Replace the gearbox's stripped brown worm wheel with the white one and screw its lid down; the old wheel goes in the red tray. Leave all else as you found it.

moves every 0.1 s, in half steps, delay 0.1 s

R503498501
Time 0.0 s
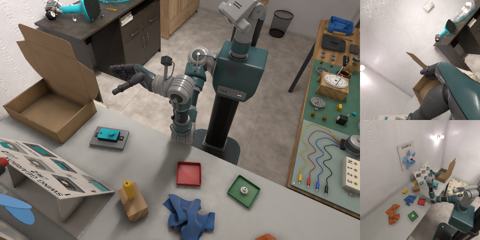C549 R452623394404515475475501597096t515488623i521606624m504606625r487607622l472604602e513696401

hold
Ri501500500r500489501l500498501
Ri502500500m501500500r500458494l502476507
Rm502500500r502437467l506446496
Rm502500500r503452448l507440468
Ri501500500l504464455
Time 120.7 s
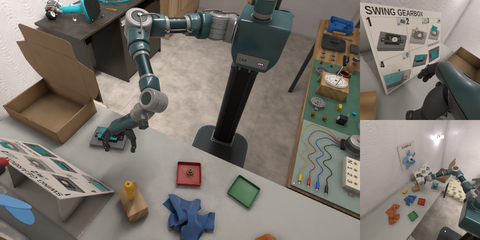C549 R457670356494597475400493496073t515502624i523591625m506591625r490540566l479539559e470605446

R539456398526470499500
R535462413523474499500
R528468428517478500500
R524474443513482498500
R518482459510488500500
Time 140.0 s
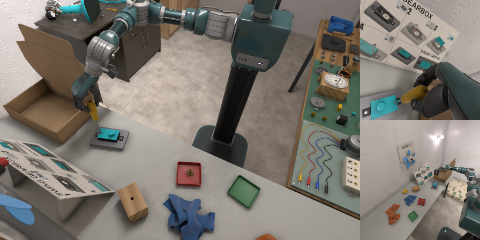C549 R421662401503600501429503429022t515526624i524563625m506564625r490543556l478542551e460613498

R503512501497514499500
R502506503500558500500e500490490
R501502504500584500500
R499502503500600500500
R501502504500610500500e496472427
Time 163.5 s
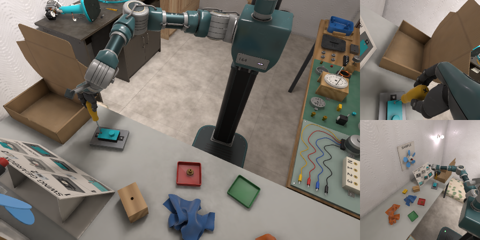C549 R420663402501600497422503563021t515527624i524563625m507564625r490543556l478542551e462606468

R502494499500400500500e489506580
R502498496498390501500
R503498493498388501500
R503498493498388501500
R504496495498390501500
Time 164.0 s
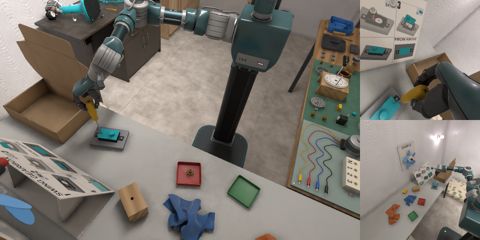C549 R420662401503600499403503478021t515527624i524563625m507564625r490543556l478542551e460609488

R505498497497398499500
R503496498497414499500
R502496499496448501500
hold
hold
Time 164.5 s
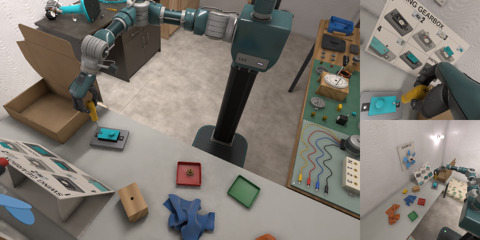C549 R420662400503600500441502419021t515527624i524563625m507564625r490543556l478542551e461613498

R504498502500500500500
R504500502
R505502504
R505508504
R504512502502506499500
R503510501502536499500
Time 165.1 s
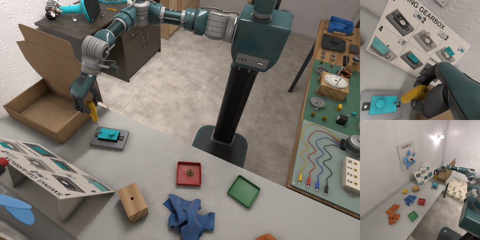C549 R421663400503600500441502419021t515527624i524563625m507564625r490543556l478542551e461614499

R502502503501570502500e498486479
R503502505501592502500
R501502504501604502500
R501502504502612499500
R502502506502614499500e501474410
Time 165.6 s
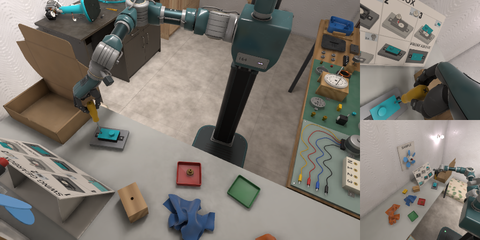C549 R421664401503600498405503468021t515527624i524563625m507564625r490543556l478542551e460610492

R505502507503614501500
R506500508504614502500
R508496504503590501500
R507488503503546501500
R503484505
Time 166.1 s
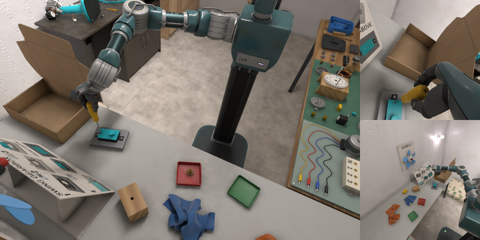C549 R421664402501600497420503560021t515527624i524563625m507564625r490543556l478542551e461606469

hold
R504494502t503521494
hold
hold
hold
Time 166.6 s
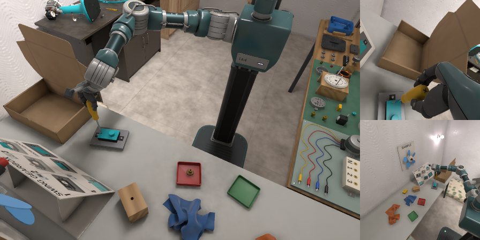C549 R421662402501600497424502565022t516527624i524563625m507564625r490543556l478542551e462605468

R502498499499454498500e494498538
R501498497497410499500
R500496500498390501500
R502498499498386501500
R502498496498386501500
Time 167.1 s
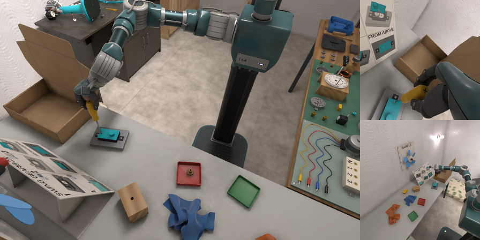C549 R421662401503600498402503519022t516527624i524563625m507564625r490543556l478542551e460606481

R502498496498388501500
R503496498498394501500
R503496498497402499500
R503502498496428501500
R502510499496466501500
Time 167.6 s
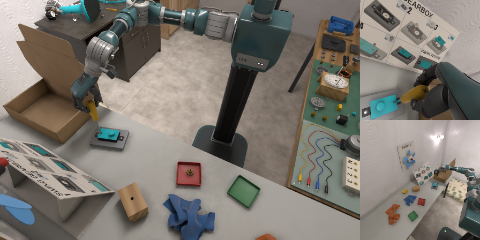C549 R421663401504600502429504429022t516527624i524563625m507564625r490543556l478542551e460613498

R504512502498514501500e502492499
R502506503500558500500e498488487
R503502505500584500500
R501502504500600500500
R501502504502610499500
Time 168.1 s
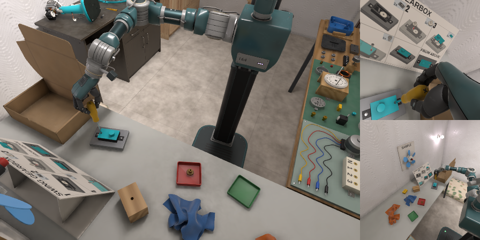C549 R421664401504600499417503445022t516527624i524563625m507564625r490543556l478542551e460612496

R502502503503614501500e500472415
R503502505503614501500
R505500507503614501500
R506498505503604501500
R507492503503564501500e513486438
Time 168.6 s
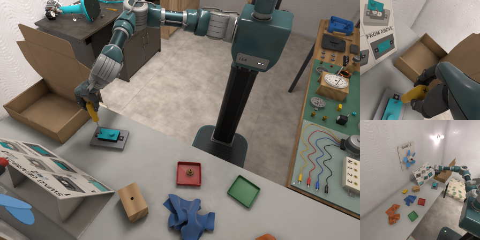C549 R421664401502600496409503541022t516527624i524563625m507564625r490543556l478542551e461606475

R505484504500512500500e504488488
R502484503500454500500
R501492502500410500500
R500498500500392500500
R501498497498388501500
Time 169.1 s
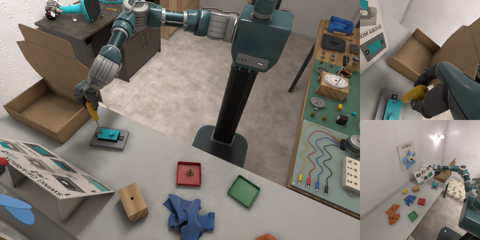C549 R421662402502600497407503536022t516527624i524563625m507564625r490543556l478542551e461605476

R504498495498386501500
R504498495498388501500
R504496495498394501500
R503496498497402499500
R503496498496432501500
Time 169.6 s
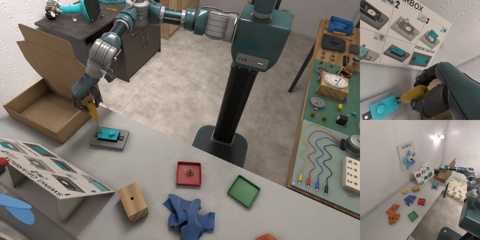C549 R421663401504600501420504441022t516527624i524563625m507564625r490543556l478542551e460612496

hold
R503496501498494501500
hold
hold
R504498502
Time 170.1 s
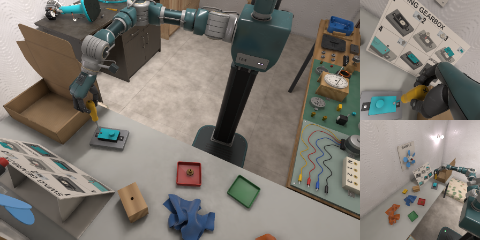C549 R421662400503600501441502419022t516527624i524563625m507564625r490543556l478542551e461613499

R505500504
R507506503
R504512502
R501512502502526499500
R501506502502562499500e499484481
R502502503502584499500
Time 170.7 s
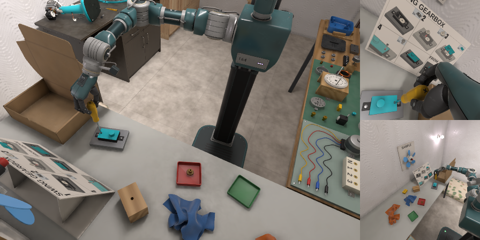C549 R421664401503600500436503424022t516527624i524563625m507564625r490543556l478542551e461614499

R502502503500590500500
R501502504501590502500
R502502503503590501500
R503502505503592501500
R503502505503592501500
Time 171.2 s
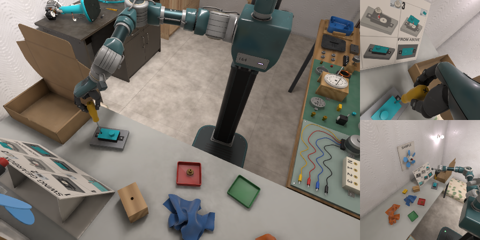C549 R421664401503600498400503491021t515527624i524563625m507564625r490543556l478542551e460608487

R503500505503592501500e510482416
R505500504502590499500
R505500504502564499500
R507500503503530501500
Rt507521494i498490497
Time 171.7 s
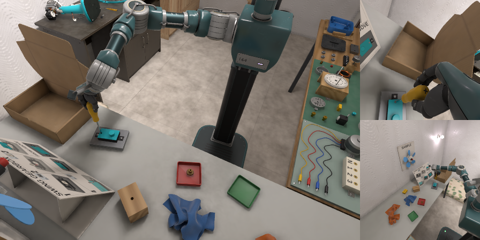C549 R421664401501600497421503562021t513527624i524562625m507564625r490543556l478542551e462605468

hold
R502500503500500500500
R504500502500524500500
R504500502500558500500
R504502499500556500500
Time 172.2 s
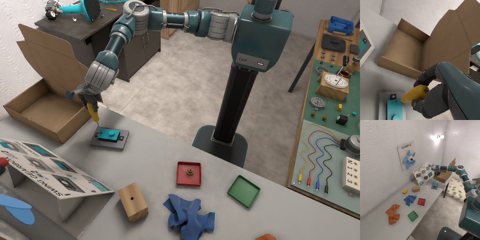C549 R421664402501600497428502569021t513527624i524562625m507564625r490543556l478542551e462605466

R504500499500528500500t508521493
hold
hold
R502498503500486500500
R503496501500474500500t509521494i498489496m499489496
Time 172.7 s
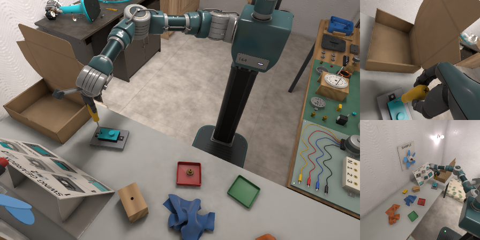C549 R421664402500600497447503585021t513527624i524562625m507564625r490543556l478542551e464606460

R501490502500480500500
R503484501500484500500
R502484499498458501500
R503486501497424499500
R502494503499406498500t502521494i497487496m500493497e486502582
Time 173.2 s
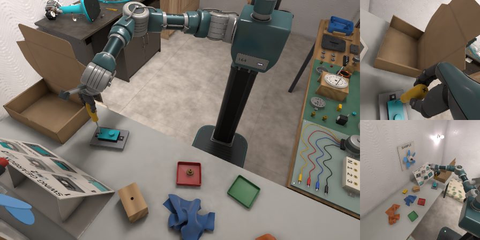C549 R421663401501600497428502569021t519527624i524563625m506562625r490543556l478542551e462605466

R500500500500402500500
R502500496498400501500t500521493
R504500495498400501500
R503498498497400499500t499520493
R504498499497400499500
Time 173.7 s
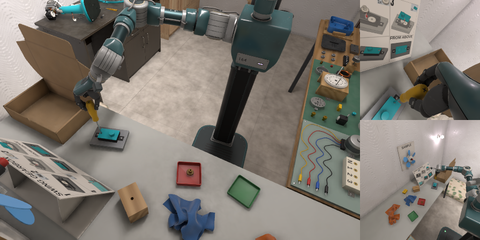C549 R421662401503600499401503487020t519528624i524564626m506562625r490543556l478542551e460608488

R504498499497404499500
R503498498497410499500
R503496498497438499500t499520494
hold
hold
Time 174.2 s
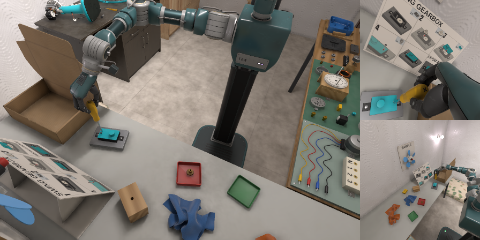C549 R421662400504600501439503420020t518528624i524564626m506562625r490543556l478542551e461613499

R504498502498500501500
hold
R501498502
hold
R502500503499500503500
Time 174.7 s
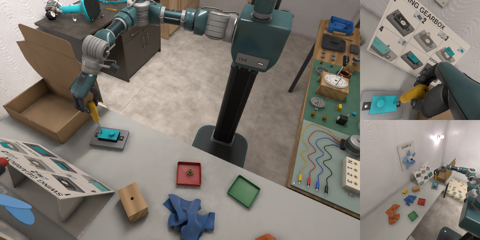C549 R421662400503600501441502419021t516527624i524563626m506563625r490543556l478542551e461613499

R503500508497500507500
R503506508497500507500
R505512504499502503500
R506510501500522500500
R504504499500548500500
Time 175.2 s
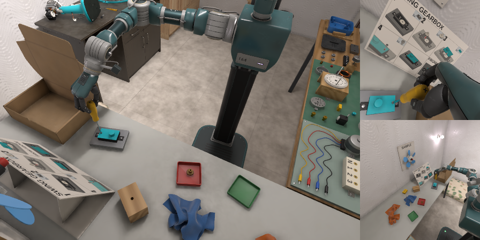C549 R421664401500600499441499419021t516527624i524563626m506563625r490543556l478542551e461614501

R504502502501562502500e498484475
R504502502501566502500
R502502503502568499500
R502502503502566499500
R503502501501546502500t509520495i498489496m500490496
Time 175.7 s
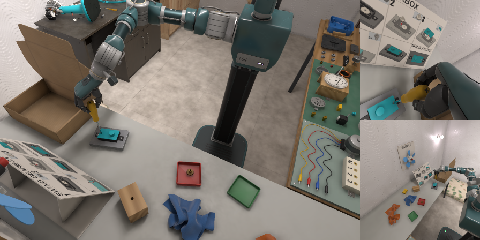C549 R421664401500600499409499459020t510528623i524562625m506564625r490543556l478542551e460611494

Rt511520495
R502500503t513520495m499489496
hold
Rt514521494
hold
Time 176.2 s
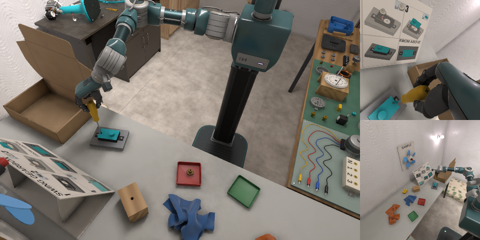C549 R421664401499600500402499478020t509527624i524561625m506563625r490543556l478542551e460610490

hold
hold
R504500502502470499500t514521493m500491496
R503498501500444500500
R501488504500456500500
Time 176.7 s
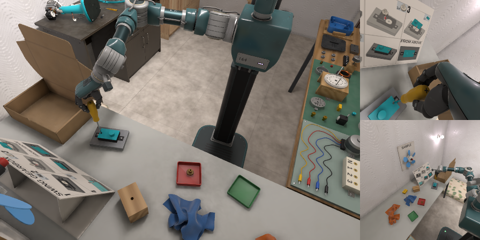C549 R421664401499600500404499470020t512527624i524562625m506563625r490543556l478542551e460610492

R501476502t508520494i497486496
R509460489
R519446478t504520494i497485495m500493497
R532458461t500520494m500496499e500472464
R538484442500502500500e500472447
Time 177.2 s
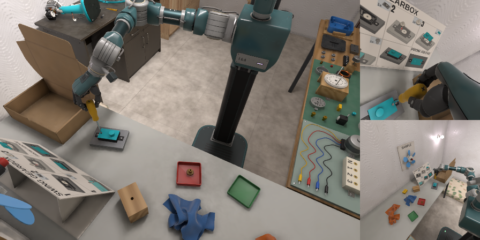C549 R422658399499600500412499452019t522528624i523565626m506559624r490543556l478542551e460610494

R546492425t497520494m500497499e502470428
R555494414500502500500e506474416
R563492404500502500500
R568492398500502500500
R569490395500504500500t499519494i499485494
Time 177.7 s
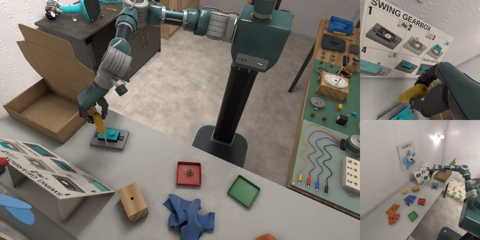C549 R435655379499600500411500454019t519528624i523564626m506560624r490543556l478542551e461602474

R569492395
R567492396498502501500
R565492400498502501500
R561492408
R555492417498502501500t499519494
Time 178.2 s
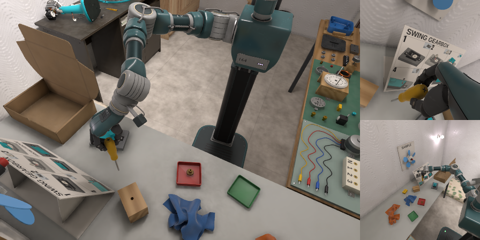C549 R452654350499600500410500456020t517528624i524564625m506561625r490543556l478542551e471599446

R546492430
R542492440500502500500
R535494452
R529496461
R521496471498502501500
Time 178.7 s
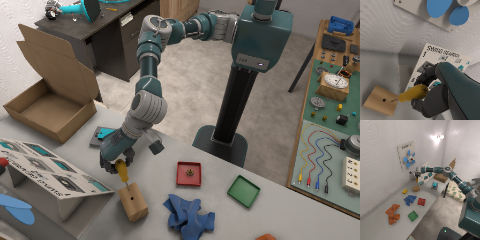C549 R463652332500600501410500457020t515528624i524564625m506562625r490543556l478542551e484600427

R515498480
R509498492
hold
R504496502
hold
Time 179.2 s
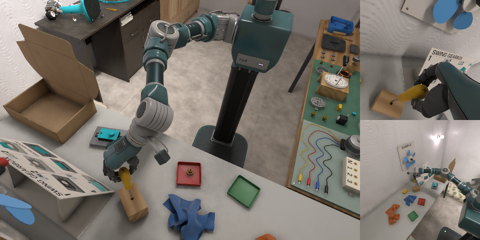C549 R466652327499600500409500458020t515528624i524564625m506562625r490543556l478542551e489601422

R504500502
R504508502504498502500
R503520505506498505500
R505534504505502504500t503519494
R504546502504506502500
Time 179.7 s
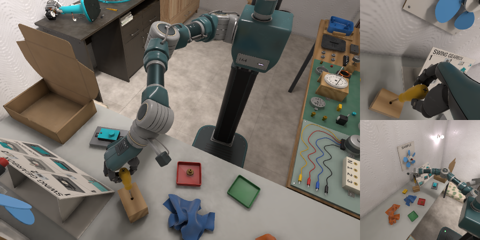C549 R466654327498600502410499457020t515528624i524564625m506562625r490543556l478542551e490601421

R504556502501512502500
R502558503500516500500
R502554503500518500500
R502544503500516500500
R504532502500512500500
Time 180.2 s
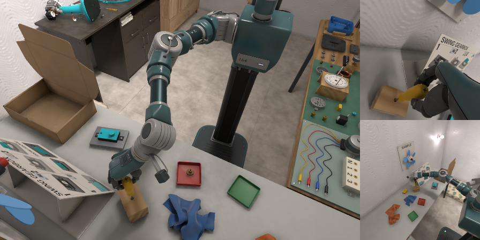C549 R466669327498600504405499468020t515528624i524564625m506562625r490543556l478542551e493609418

R504522502500508500500
hold
R502502503
hold
hold
Rt502515496i498489497m500496499
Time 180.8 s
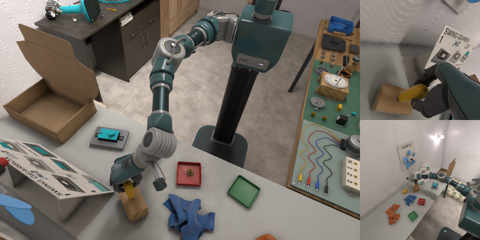C549 R466674327498600505403499474020t515528624i524564625m506562625r490543556l478542551e495612416

R504500502t500505499i499496499m500499500
R504498502t500499500i500501500m500501500
Rt500499500i500501500m500501500
R504496502t500499500i500502500m500502500
R504494502t500498500i500502500m500503500
R504484502t500495500i500506500m500508500r500499502l500499501
R504472502t500490500i500510500m500513500r500497503
R502456503t500486500i500514500m500516500r500499505l501498505
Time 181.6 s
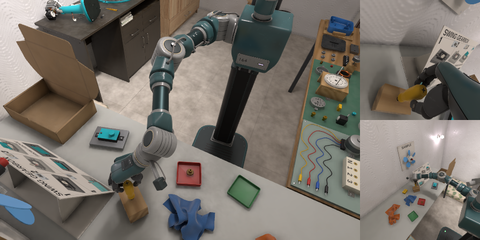C549 R467672327498600505404499474032t515522624i524570626m506569625r490542557l478541551e495611416

R502446503t500488500i500513500m500514500r500499504l501499504
R507434510
R515424519r500500502l500500502
R525422534r500500502e482444527
R535426544r500500502l500500502e476446533
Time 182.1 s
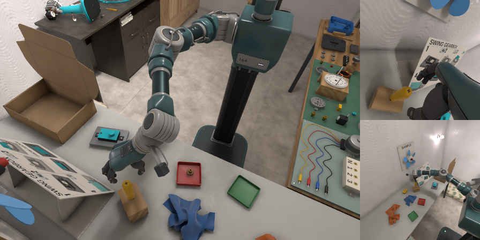C549 R468656330498600504404499474061t515509624i524585626m506585625r490540562l478540556e493603418

R535436544r500500502
R529450536r500500502l500500502
R522464526r500500502
R517474518
R510486510
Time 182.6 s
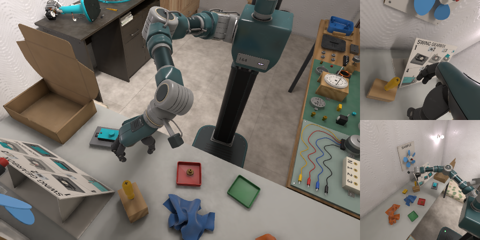C549 R475642338498600504404499474061t515508624i524585626m506585625r490540565l478540559e488592426

hold
hold
hold
hold
R504498502
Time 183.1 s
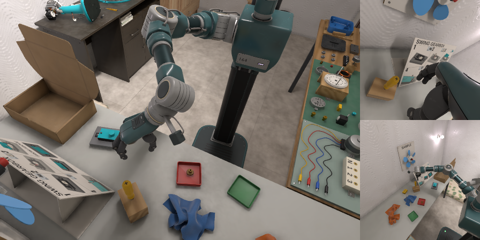C549 R476641339498600505404499474061t515508624i524585626m506585625r490540566l478540559e487591427

hold
hold
hold
hold
